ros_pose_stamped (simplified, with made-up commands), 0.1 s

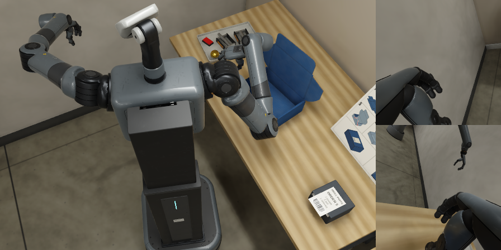R 392 -322 951, 16 3 -99, 36 93 9, 50, tips 17 14 124, 27 80 125, 6 80 125, -16 80 121. L 710 395 939, 0 -2 -100, -95 32 0, 50, tips 16 -14 123, 27 -80 124, 6 -80 125, -16 -80 121. Base. Camera -705 -45 2219, 54 -3 -84, -13 -99 -5
right_pose: {position: {x: 0.3920, y: -0.3215, z: 0.9511}, orientation: {x: 0.188, y: 0.979, z: 0.029, w: 0.078}}
right_gripper: {position: 0.0501}
right_thumb: {thumb_x: 0.0169, thumb_y: 0.0136, thumb_z: 0.1236}
right_index: {index_x: 0.0266, index_y: 0.0801, index_z: 0.1249}
right_middle: {middle_x: 0.0056, middle_y: 0.0801, middle_z: 0.1249}
right_ring: {ring_x: -0.0156, ring_y: 0.0804, ring_z: 0.1208}
left_pose: {position: {x: 0.7102, y: 0.3948, z: 0.9386}, orientation: {x: 0.582, y: -0.813, z: 0.007, w: 0.008}}
left_gripper: {position: 0.0498}
left_thumb: {thumb_x: 0.0164, thumb_y: -0.0135, thumb_z: 0.1232}
left_index: {index_x: 0.0266, index_y: -0.0798, index_z: 0.1245}
left_middle: {middle_x: 0.0056, middle_y: -0.0800, middle_z: 0.1245}
left_ring: {ring_x: -0.0156, ring_y: -0.0800, ring_z: 0.1206}
base: {forward: 0.0000, left: 0.0000, turn_left: 0.000}

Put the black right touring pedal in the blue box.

right_pose: {position: {x: 0.3918, y: -0.3219, z: 0.9510}, orientation: {x: 0.188, y: 0.979, z: 0.030, w: 0.078}}
right_gripper: {position: 0.0505}
right_thumb: {thumb_x: 0.0170, thumb_y: 0.0135, thumb_z: 0.1236}
right_index: {index_x: 0.0270, index_y: 0.0803, index_z: 0.1249}
right_middle: {middle_x: 0.0056, middle_y: 0.0800, middle_z: 0.1249}
right_ring: {ring_x: -0.0159, ring_y: 0.0802, ring_z: 0.1208}
left_pose: {position: {x: 0.7105, y: 0.3947, z: 0.9384}, orientation: {x: 0.581, y: -0.814, z: 0.006, w: 0.008}}
left_gripper: {position: 0.0504}
left_thumb: {thumb_x: 0.0164, thumb_y: -0.0136, thumb_z: 0.1232}
left_index: {index_x: 0.0261, index_y: -0.0800, index_z: 0.1245}
left_ring: {ring_x: -0.0154, ring_y: -0.0801, ring_z: 0.1205}
base: {forward: 0.0013, left: 0.0000, turn_left: -0.089}
